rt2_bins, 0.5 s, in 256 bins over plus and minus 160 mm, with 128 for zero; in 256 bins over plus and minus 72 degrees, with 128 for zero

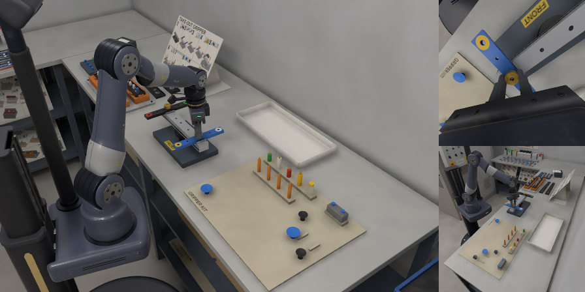R 420 247 130, 0 0 -100, 14 99 0, 27. Camera 144 -961 972, 23 77 -59, 95 -30 -3

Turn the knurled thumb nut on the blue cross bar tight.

0 127 128 128 128 128 28 255
